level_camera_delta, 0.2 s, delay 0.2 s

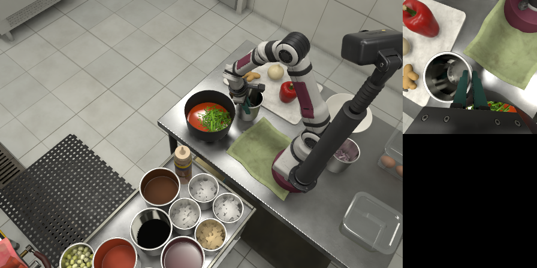R 215 1071 738, 36 93 4, -29 15 -94, 10. Camera 1156, 2 86 50, 100 -3 0

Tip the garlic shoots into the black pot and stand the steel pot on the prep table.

R500500500501500500526
